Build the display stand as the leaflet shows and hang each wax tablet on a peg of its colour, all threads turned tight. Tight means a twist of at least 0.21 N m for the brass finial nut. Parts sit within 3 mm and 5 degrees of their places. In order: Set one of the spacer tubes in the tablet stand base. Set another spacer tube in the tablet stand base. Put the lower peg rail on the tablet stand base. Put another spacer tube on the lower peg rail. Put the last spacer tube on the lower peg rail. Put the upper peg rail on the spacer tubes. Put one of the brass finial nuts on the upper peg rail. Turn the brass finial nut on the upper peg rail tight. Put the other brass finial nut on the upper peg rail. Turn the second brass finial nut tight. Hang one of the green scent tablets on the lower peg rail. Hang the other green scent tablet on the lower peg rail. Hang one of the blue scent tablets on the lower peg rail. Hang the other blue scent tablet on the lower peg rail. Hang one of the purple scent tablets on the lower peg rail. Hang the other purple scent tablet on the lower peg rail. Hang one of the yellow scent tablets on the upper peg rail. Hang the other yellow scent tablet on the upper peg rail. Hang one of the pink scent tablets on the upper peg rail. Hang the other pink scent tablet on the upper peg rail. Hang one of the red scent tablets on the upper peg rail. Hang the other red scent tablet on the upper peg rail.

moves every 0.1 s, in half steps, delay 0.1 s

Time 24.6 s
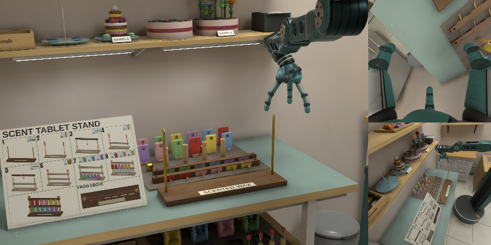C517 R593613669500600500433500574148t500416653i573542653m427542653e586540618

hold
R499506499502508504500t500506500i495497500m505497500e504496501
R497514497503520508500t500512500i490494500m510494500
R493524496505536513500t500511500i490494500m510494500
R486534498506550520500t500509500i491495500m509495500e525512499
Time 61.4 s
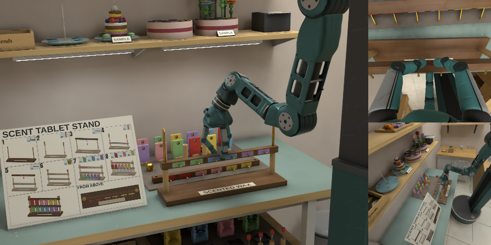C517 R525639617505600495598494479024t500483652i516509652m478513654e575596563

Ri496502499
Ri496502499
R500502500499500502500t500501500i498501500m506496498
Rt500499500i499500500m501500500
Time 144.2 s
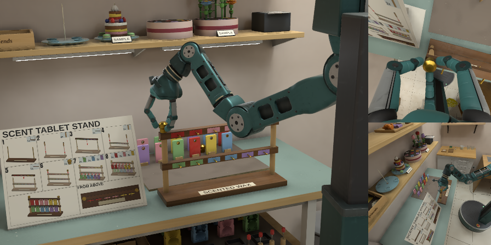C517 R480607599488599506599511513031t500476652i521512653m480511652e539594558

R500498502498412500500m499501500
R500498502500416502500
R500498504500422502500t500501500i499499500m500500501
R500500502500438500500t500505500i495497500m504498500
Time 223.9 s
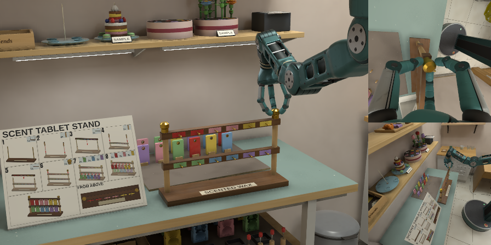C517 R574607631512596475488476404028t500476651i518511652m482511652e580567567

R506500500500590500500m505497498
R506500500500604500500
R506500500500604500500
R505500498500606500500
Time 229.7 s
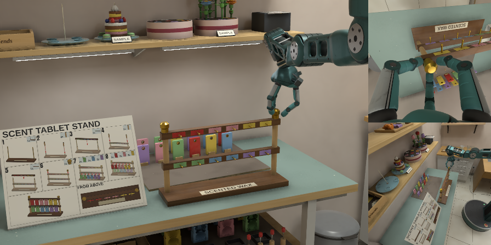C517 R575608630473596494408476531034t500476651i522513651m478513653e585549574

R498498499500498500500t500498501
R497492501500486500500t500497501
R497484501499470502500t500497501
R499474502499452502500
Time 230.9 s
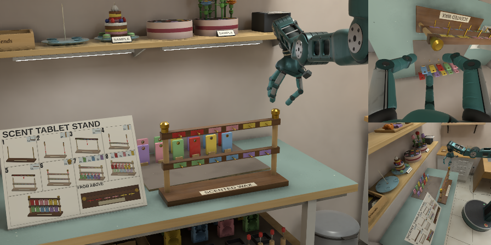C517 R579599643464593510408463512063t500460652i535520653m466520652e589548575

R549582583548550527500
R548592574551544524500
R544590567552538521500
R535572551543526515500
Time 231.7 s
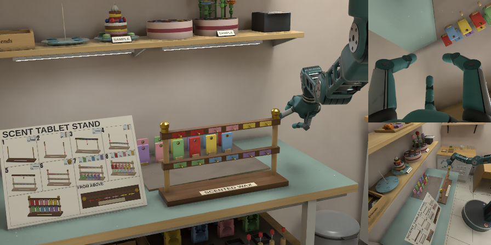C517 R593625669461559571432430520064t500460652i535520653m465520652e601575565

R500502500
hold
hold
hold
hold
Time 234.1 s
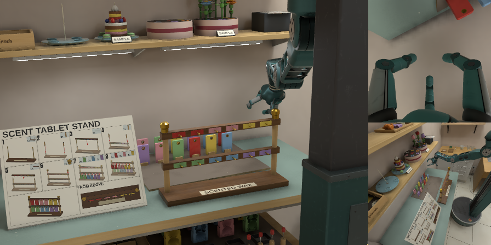C517 R575626724462559571431430521064t500460652i535520653m465520652e583575620

hold
hold
hold
hold
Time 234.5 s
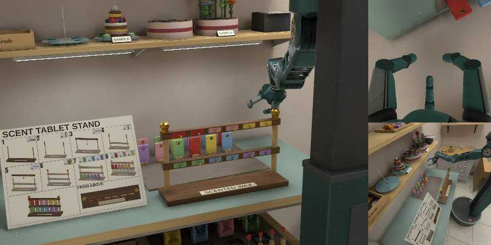C517 R575625724462558572432430521064t500460652i535520653m465520652e583575620

hold
R498498495499502502500
R478502490494508506500
R451506483487516514500
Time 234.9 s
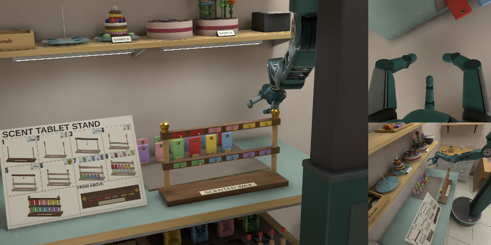C517 R575625723462558572433429522064t500460652i535520653m465520652e583575620

R417508471479526522500
R392508458472536531500
R378508449471542534500
R375510446470544536500
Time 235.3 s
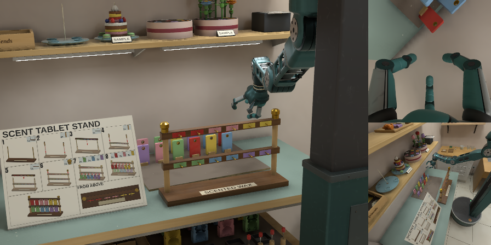C517 R556627716467564569455425547064t500460652i535520653m465520652e575577619

R377510446470544538500
R376510448471544541500
R377510446473546541500
R379510445474546539500
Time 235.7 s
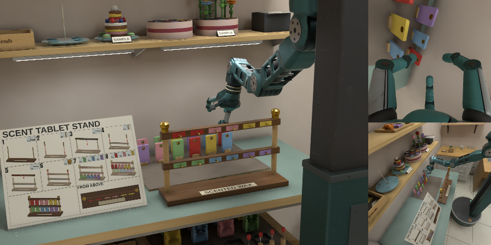C517 R532629705470569566491429570064t500460652i535520653m465520652e563579615

R379512445475546540500
R379514445477548541500
R385526447479548541500
R398538452483546536500
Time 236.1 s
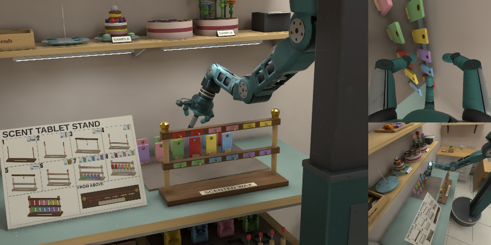C517 R502633691472573563542450576064t500460652i535520653m465520652e553583609

R430544465489536526500
R462540482497524516500
R486524493499512508500
hold
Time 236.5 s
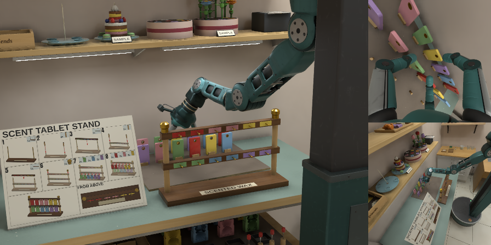C517 R488641685476573564567465566064t500460652i535520653m465520652e547587603

hold
hold
hold
hold
R501520503509500503500
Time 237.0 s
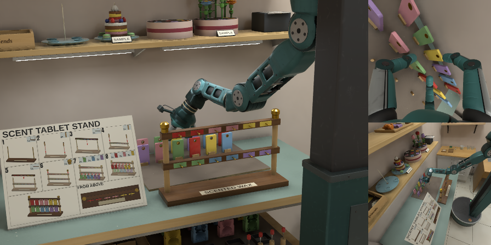C517 R488641685475573564567465565064t500460652i535520653m465520652e547588602

R501538503517500506500
R502542501515500505500
R500534500509500503500t500502500i497499500m502499500
R501520498t500505500i496497500m504498500
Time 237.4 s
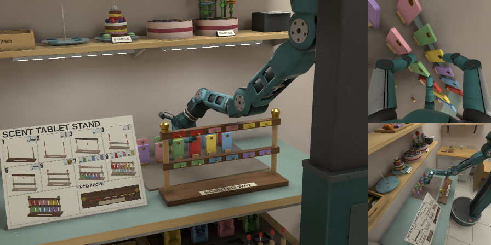C517 R488647685473566570568462562064t500460652i535520653m465520652e549591600

R500506500502500501500
Rt500505500i496497500m504498500
Rt500504500i496498500m504498500
Rt500501500i498499500m502499500
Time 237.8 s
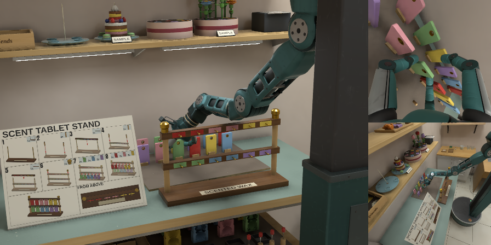C517 R488650685473564572569461561055t500465652i531518652m469518652e549591599

Rt500504499i495497498m506496498
Rt500506498i493496497m509495497
R500496500
R500482500496500499500t500508498i495497499m508495498
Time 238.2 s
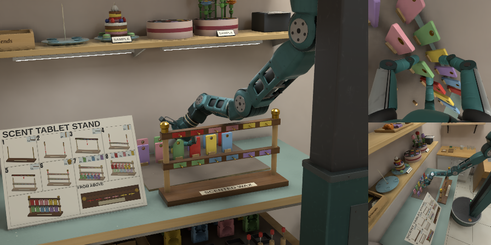C517 R488650685473564572569461561049t500466652i525515651m471517652e549591599

R499464497492500497500
R497440484491498495500
R494426462492496493500
R487416434496498494500
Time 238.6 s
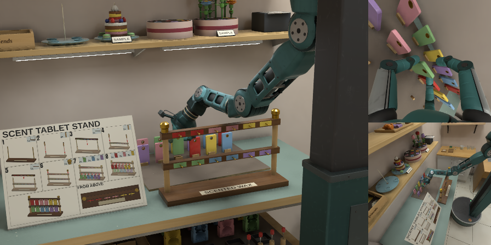C517 R488642684474568568567462563044t500467652i521512650m470517652e549592599

R480414412
R475418400
R471424395
R470428392501502503500
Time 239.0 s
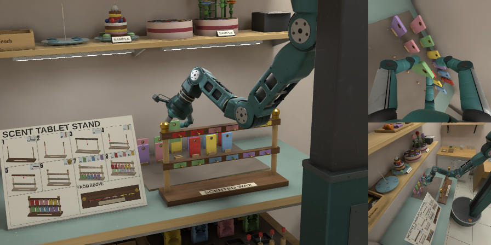C517 R484624667474570567566462565044t500467652i521512650m470517652e548598589

R468432391502504505500
R466436391504506508500
R465438388503506510500
R464440386505504510500
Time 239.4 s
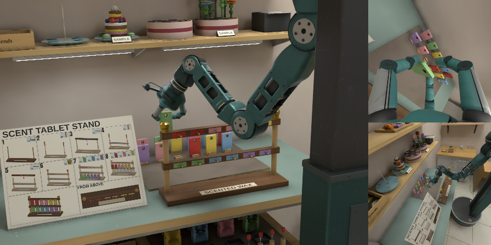C517 R477609643474567569569463562044t500467652i521512650m470517652e544603579

R464444386504506512500
R466454384502506513500
R469466381502506513500
R479486378502508511500
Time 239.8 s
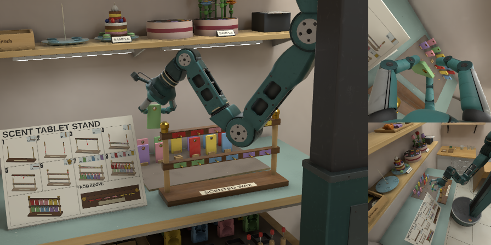C517 R470597618471563572575468558044t500467652i521512650m470517652e539604567

R490508378502506511500
R508540391504504506500
R528572412506502500500
R546594440508500494500
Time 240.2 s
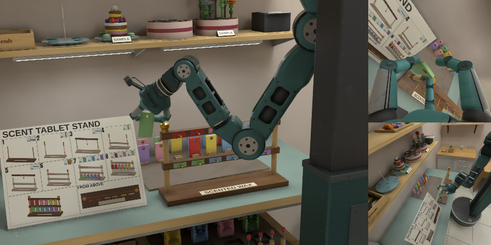C517 R468598592470559575579472554044t500467652i521512650m470517652e542609552

R560604462510498491500
R569608486512496489500
R573608504513494488500
R571600522510494489500
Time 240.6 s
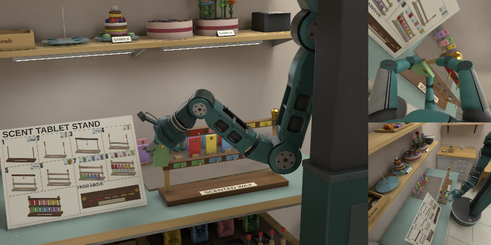C517 R480620583473555579577463552044t500467652i521512650m470517652e566617546

R563590537506496494500
R542564542
R520536539502502501500
R507516522501502503500
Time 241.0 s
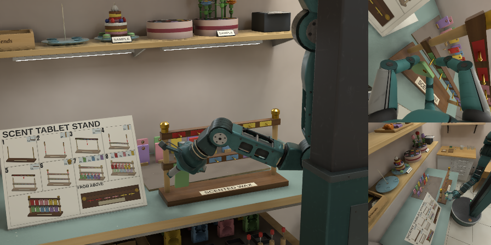C517 R493639590473552581573457552044t500467652i520512650m470517652e585618545

hold
hold
hold
R495500507504500499500
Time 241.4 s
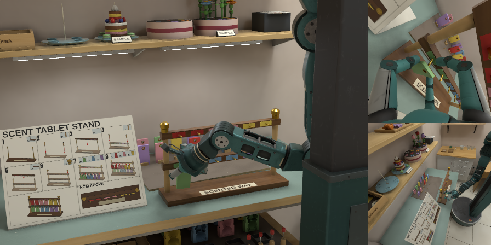C517 R494641593473551582574457551044t500467652i520512650m470517652e587617545

R491500514507498498500
R490500522505498498500t500506499m510495497
R491500526
R492502523
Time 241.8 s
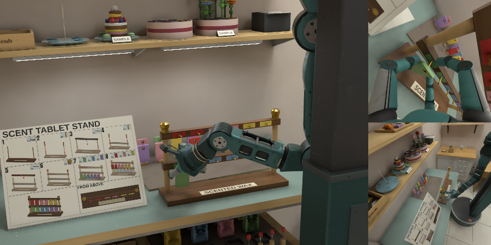C517 R493641596473549583573455551044t500467652i520512650m470517652e585618545

R495502515
R497502509
Rt500506498m509496498
hold
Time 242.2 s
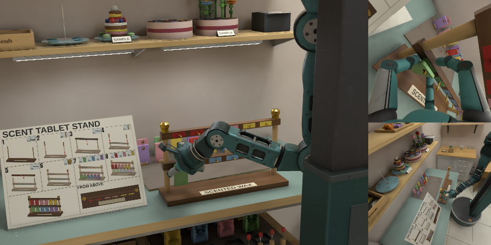C517 R492641599473549583573455551044t500467653i520512650m471517652e583618545

hold
R497500508
R497500509t500505499m507497499
Rt500502500m502499500
Rt500499500m499500500
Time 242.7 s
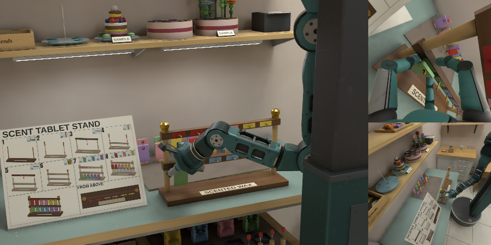C517 R492641599473549583573455551044t500467652i520512650m471517652e583618545

Rt500499500i501501500
Rt500498500i502501500m498501500
Rt500497500i503502500m498501501
Rm497502501
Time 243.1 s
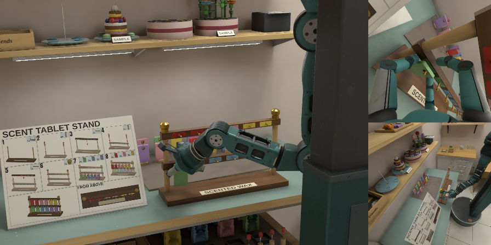C517 R491641599473549583574455551047t500465653i522512650m470517651e583618545

Ri502501500
R498498506m496502501
R505490491t500501500m496502502
R512478472t500499500i503502501m494503502
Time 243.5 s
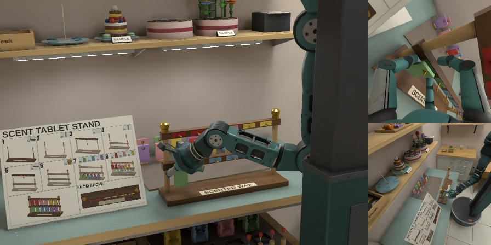C517 R491641599473549583574455550052t500463653i524514650m468519651e583618545

R513468451501498498500t500497500i509505502
R510458440502496494500i509505502m499501500
R497450442504494489500i508504502m501499500
R480440453505494487500
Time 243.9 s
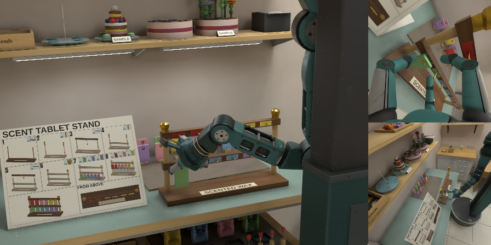C517 R494633588473549583571452552062t500460653i531518652m464521653e585618545

R468416476500498494500
R461394501493506502500
R462388529490510509500i501501500
R466396556491510514500
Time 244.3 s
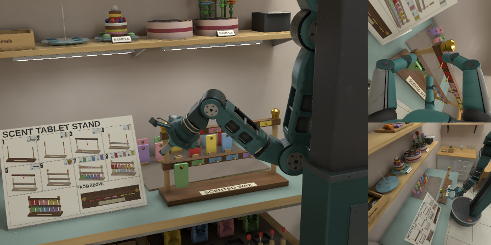C517 R487614585474551582570451552063t500460653i534520653m465520653e569617546

R465414581491508514500
R465434600494506511500
R469462614
R471484619497500501500
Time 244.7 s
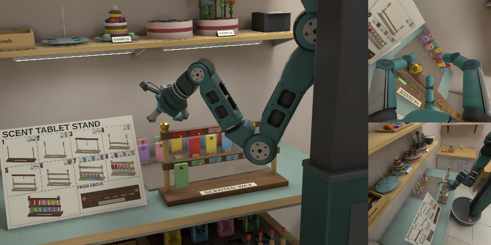C517 R479597603474553581577461551064t500460653i535520653m465520653e549611553

R474504622496498499500
R478518624497496497500
R484528624496494499500
R489534621496494499500
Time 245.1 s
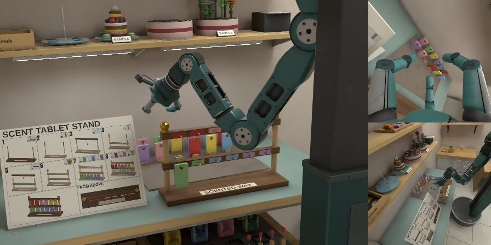C517 R474598630474556579575461553064t500460653i535520653m465520653e542606568

R492538620496496499500
R492538620496496499500
R492538620498496499500
R490536619498496499500
